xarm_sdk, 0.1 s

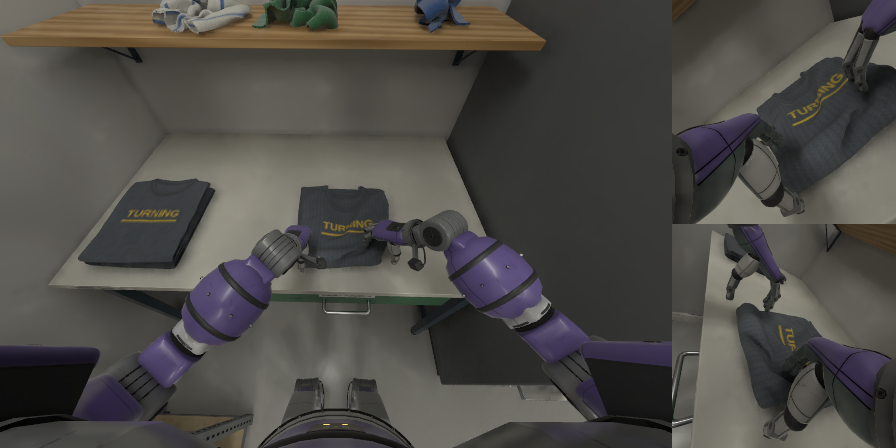R 387 -126 857, 0 0 -100, 68 74 0, 78, tips 15 1 124, 21 92 125, 4 95 126, -12 93 122. L 379 89 857, 0 0 -100, -100 6 0, 77, tips 15 -2 124, 21 -93 126, 4 -94 125, -13 -93 122. Base. Head 0 54. Camera 77 0 1423, 58 0 -81, 0 -100 0
right.set_servo_cartesian([387.1, -125.9, 857.2, 179.9, -0.1, 137.5])
right.set_gripper_position(687)
right.move_thumb(14.6, 1.2, 124.4)
right.move_index(20.9, 92.5, 125.4)
right.move_middle(3.7, 95.1, 125.6)
right.move_ring(-12.4, 93.2, 121.5)
left.set_servo_cartesian([379.5, 89.0, 856.9, -179.8, 0.1, -93.7])
left.set_gripper_position(681)
left.move_thumb(14.6, -1.5, 124.4)
left.move_index(20.8, -93.4, 125.6)
left.move_middle(3.8, -93.5, 125.4)
left.move_ring(-12.7, -92.9, 121.8)
base.move(0.0, 0.0, 0.0)
head.move(0.1, 54.5)

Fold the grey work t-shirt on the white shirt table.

right.set_servo_cartesian([387.1, -125.9, 875.2, 180.0, -0.2, 137.5])
right.set_gripper_position(680)
right.move_thumb(14.6, 1.0, 124.3)
right.move_index(21.0, 92.6, 125.4)
right.move_middle(3.7, 92.1, 125.7)
right.move_ring(-12.4, 93.0, 121.5)
left.set_servo_cartesian([379.4, 89.0, 874.9, -179.8, 0.1, -93.8])
left.set_gripper_position(676)
left.move_thumb(14.7, -1.5, 124.4)
left.move_index(20.8, -93.0, 125.6)
left.move_middle(3.7, -92.3, 125.3)
left.move_ring(-12.6, -93.1, 121.8)
base.move(0.1, 0.1, 0.0)
